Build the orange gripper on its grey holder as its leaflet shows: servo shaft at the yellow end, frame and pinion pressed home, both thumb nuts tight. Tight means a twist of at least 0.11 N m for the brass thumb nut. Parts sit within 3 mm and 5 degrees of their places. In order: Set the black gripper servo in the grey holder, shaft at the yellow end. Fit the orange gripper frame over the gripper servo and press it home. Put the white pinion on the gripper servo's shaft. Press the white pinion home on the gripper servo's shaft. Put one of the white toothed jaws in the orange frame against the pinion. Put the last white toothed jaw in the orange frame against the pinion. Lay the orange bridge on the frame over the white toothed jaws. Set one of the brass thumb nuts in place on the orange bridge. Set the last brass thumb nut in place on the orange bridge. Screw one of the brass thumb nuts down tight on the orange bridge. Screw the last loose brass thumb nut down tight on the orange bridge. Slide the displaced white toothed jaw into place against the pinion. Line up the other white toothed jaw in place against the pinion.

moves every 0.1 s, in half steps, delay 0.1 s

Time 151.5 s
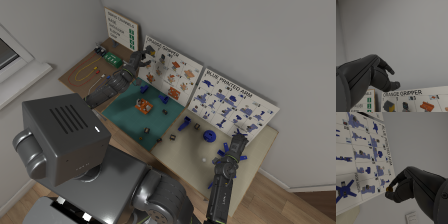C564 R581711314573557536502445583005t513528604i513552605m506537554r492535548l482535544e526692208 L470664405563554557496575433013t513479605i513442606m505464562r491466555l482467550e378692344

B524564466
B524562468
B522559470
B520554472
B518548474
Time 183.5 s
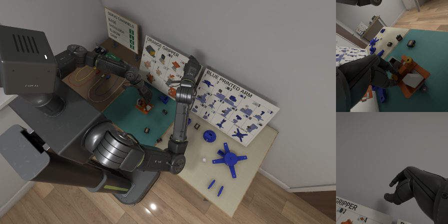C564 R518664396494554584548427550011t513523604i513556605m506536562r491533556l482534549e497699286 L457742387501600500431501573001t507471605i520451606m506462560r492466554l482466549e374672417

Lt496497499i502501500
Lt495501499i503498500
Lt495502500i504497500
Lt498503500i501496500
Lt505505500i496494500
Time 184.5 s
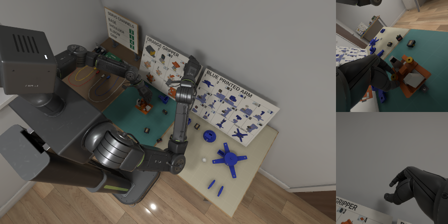C564 R518664395494554584548427550011t513523604i513556605m506536562r491533556l482534549e497699286 L457742387501600500431501573010t514476605i513445605m506462560r492466554l482466549e374672417

Lt500489498i501511498
Lt498491498i501510498
Lt498491498
Lt498491497i503510497
Lt498490497i504510497
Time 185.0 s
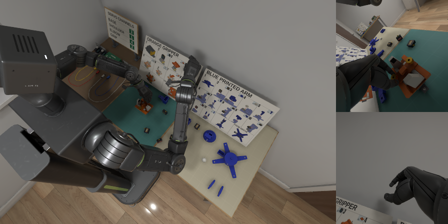C564 R518664395494554584548427550011t513523604i513556605m506536562r491533556l482534549e497699286 L457742387501600500431501573005t512472605i513448606m506462560r492466554l482466549e374672417

Lt497489498
Li503511497
Lt498488498i502511497
Lt500488498i501511497
Li500511497
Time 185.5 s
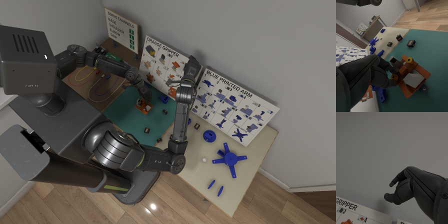C564 R518664395494554584548427550011t513523604i513556605m506536562r491533556l482534549e497699286 L457742387501600500431501573002t506471605i520450606m506462560r492466554l482466549e374672417

Lt496499500i503500500
Lt495502500i505498500
Lt497503500i503496500
Lt502505500i498494500
Lt509506500i492494500
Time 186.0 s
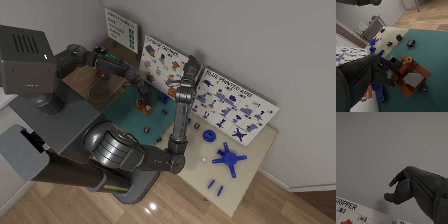C564 R518664395494554584548427550011t513523604i513556605m506536562r491533556l482534549e497699286 L457742387501600500431501573003t500471605i525449606m506462560r492466554l482466549e374672417

Lt512506500i488495500
Lt510502499i491499500
Lt506497499i496504499
Lt502491498i500509498
Lt501488498i502512498
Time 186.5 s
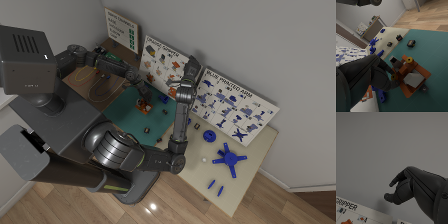C564 R518664395494554584548427550011t513523604i513556605m506536562r491533556l482534549e497699286 L457742387501600500431501573008t514474605i513446605m506462560r492466554l482466549e374672417

Lt498491498
Lt498491498
Li502510497
Lt498491498
Lt498490498i503510497
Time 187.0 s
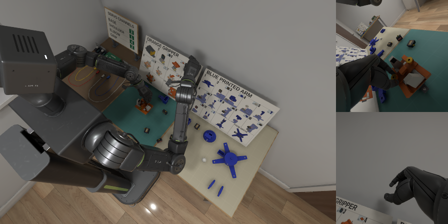C564 R518664395494554584548427550011t513523604i513556605m506536562r491533556l482534549e497699286 L457742387501600500431501573005t512472605i514448606m506462560r492466554l482466549e374672417

hold
Lt498489497
Li501510496
Lt500489497
Lt498499500i503501500
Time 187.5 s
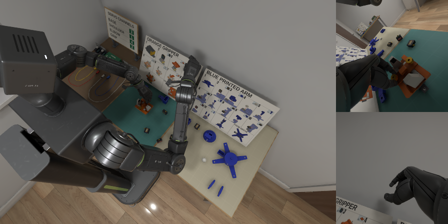C564 R518664395494554584548427550011t513523604i513556605m506536562r491533556l482534549e497699286 L457742387501600500431501573003t507471605i518449606m506462560r492466554l482466549e374672417

Lt497502500i504497500
Lt497503500
Lt500504500i500496500
Lt504504500i495496500
Lt509503500i492497500
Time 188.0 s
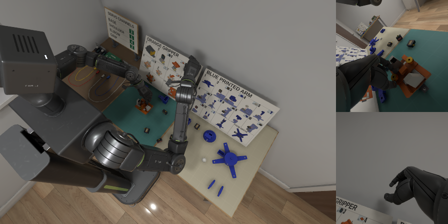C564 R518664395494554584548427550011t513523604i513556605m506536562r491533556l482534549e497699286 L457742387501600500431501573008t505474605i521446606m506462560r492466554l482466549e374672417

Lt509502500i493498500
Lt506498500i496502500
Lt502493499i499508499
Lt501488498i501512498
Lt498490498i501511498
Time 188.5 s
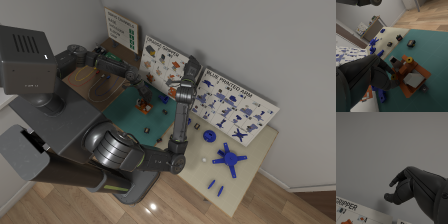C564 R518664395494554584548427550011t513523604i513556605m506536562r491533556l482534549e497699286 L457742387501600500431501573006t514473605i513447606m506462560r492466554l482466549e374672417

Lt498491498
hold
hold
Lt499491497i502510497
hold
Li503510497
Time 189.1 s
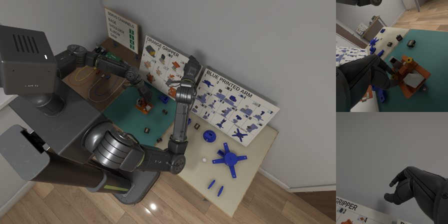C564 R518664395494554584548427550011t513523604i513556605m506536562r491533556l482534549e497699286 L457742387501600500431501573005t512472605i513448606m506462560r492466554l482466549e374672417

Lt499491498
hold
Lt499500500i500500499
Lt499502500i500497500
Lt499504500i501496500
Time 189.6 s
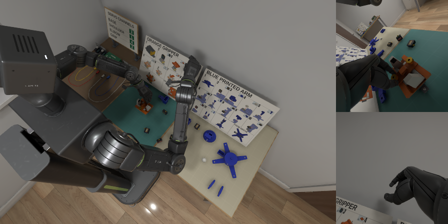C564 R518664395494554584548427550011t513523604i513556605m506536562r491533556l482534549e497699286 L457742387501600500431501573005t511473605i515448606m506462560r492466554l482466549e374672417

Li501497500
Lt501503500i499498500
Lt503501500i497499500
Lt504501500i497499500
Lt503498499i498501499
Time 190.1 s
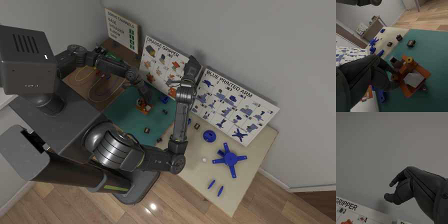C564 R518664395494554584548427550011t513523604i513556605m506536562r491533556l482534549e497699286 L457742387501600500431501573011t511477605i514444606m506462560r492466554l482466549e374672417

Lt502494499i500506499
Lt501490498i501510498
Lt500489498i501512498
Lt498491498i502510498
hold
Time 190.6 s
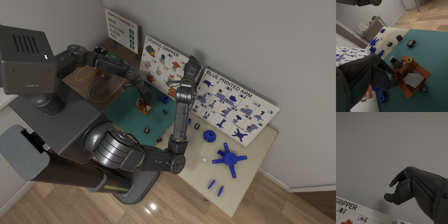C564 R518664395494554584548427550011t513523604i513556605m506536562r491533556l482534549e497699286 L457742387501600500431501573005t514473604i513448605m506462560r492466554l482466549e374672417

hold
hold
Lt499491498
hold
hold
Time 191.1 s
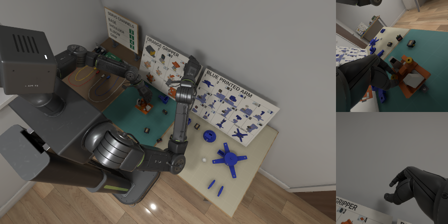C564 R518664395494554584548427550011t513523604i513556605m506536562r491533556l482534549e497699286 L457742387501600500431501573005t513473605i514448606m506462560r492466554l482466549e374672417

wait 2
Lt501493498i500507498
Lt501500499i500500499
Lt500505500i499496500
Li500496500
hold
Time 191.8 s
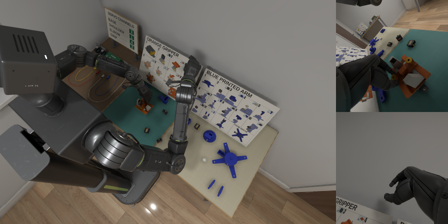C564 R518664395494554584548427550011t513523604i513556605m506536562r491533556l482534549e497699286 L457742387501600500431501573007t513474605i513446606m506462560r492466554l482466549e374672417

hold
Lt501501500
Lt500499500
Lt500500499m500500501
Li499500500m499501502r500500501l500501501
Lt500501500
Lt500496500i500506499l500501501
hold
Lt500495500i500506500
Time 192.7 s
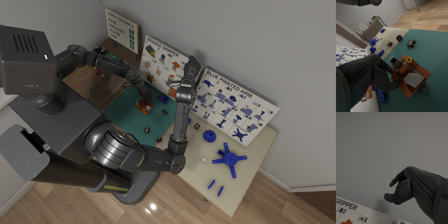C564 R518664395494554584548427550011t513523604i513556605m506536562r491533556l482534549e497699286 L457742387501600500431501573008t512476604i513446605m505463562r492466555l482467550e374672417

Lt500496500i499500500
Lt500497499i500504499
Lt501493498i502508497m500500498r500500498l500499498
Lm500500497l501500498
Lt501492498i502509498r500500498l501500498
Li501508498m500500497r500500498l501500498
Lt500493498i500507498r500500498
Lt500495499i500505499m500500497r500500498l500500498
Ll500499499
Lr499499499
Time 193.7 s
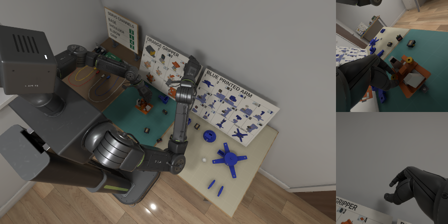C564 R518664395494554584548427550011t513523604i513556605m506536562r491533556l482534549e497699286 L457742387501600500431501573005t513473605i513448606m505463557r492466551l483467546e374672417

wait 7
Lm500500501r500500501l500500501
Lt500503500i500497500m500500502r500500502
Lt500505500i500495500m500500503l500500502
Lr500500502
Lt501503500i499497500m500500502r500500502l501500502
hold
Lt501499500i499501500m500500502r500500502
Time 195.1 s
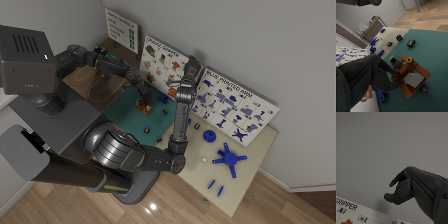C564 R518664395494554584548427550011t513523604i513556605m506536562r491533556l482534549e497699286 L457742387501600500431501573013t513478605i513443606m505463560r491465554l482466549e374672417

Lt501496500i500504500l500500501
Lt501491499i501509499
Lt501488498i502512498
Lt498490498i502511498
Lm500500501r500500501l500500501
Lt497491498
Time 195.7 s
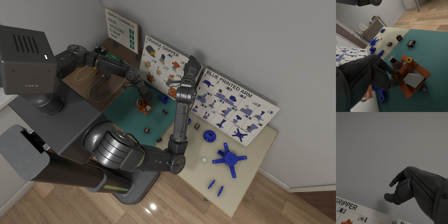C564 R518664395494554584548427550011t513523604i513556605m506536562r491533556l482534549e497699286 L457742387501600500431501573004t513473605i514448606m505463561r491465555l482466549e374672417

Lt497491498i502509497
Lt497490498i503510497
Lt497489498i504510497
Lt498488498
Lt499488498i502511497
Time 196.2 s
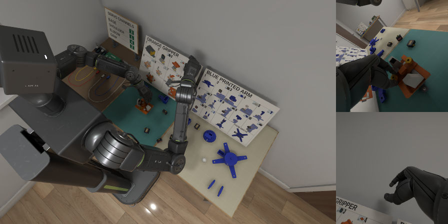C564 R518664395494554584548427550011t513523604i513556605m506536562r491533556l482534549e497699286 L457742387501600500431501573003t508471605i518450606m505463562r491465556l482466550e374672417

hold
Lt496498500i503502500
Lt495501500i505499500
Lt495502499i505497500
Lt498504499i501495500
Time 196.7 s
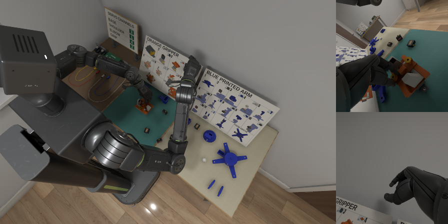C564 R518664395494554584548427550011t513523604i513556605m506536562r491533556l482534549e497699286 L457742387501600500431501573000t501470605i524452606m505463562r491465556l482466550e374672417

L499500498t504506500i495493500
Lt511507500i490493500
Lt513505500i489496500
Lt509501500i492500500
Lt504495499i497506499
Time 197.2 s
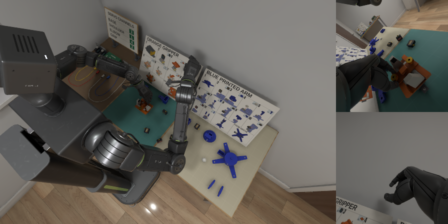C564 R518664395494554584548427550011t513523604i513556605m506536562r491533556l482534549e497699286 L457742387501600500431501573011t511477605i515443606m505463562r491465556l482466550e374672417

Lt501490498i500511498
Lt500489498i501512498
Lt498491498
Li502509498
Lt498491498i503509497
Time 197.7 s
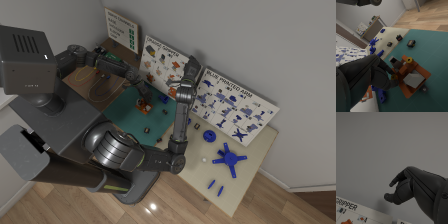C564 R518664395494554584548427550011t513523604i513556605m506536562r491533556l482534549e497699286 L457742387501600500431501573005t512473605i513448606m505463562r491465556l482466550e374672417

Lt498490498i504510497
Lt497489498i504510497
Li503510497
Lt499488498i502511497
Lt500489498
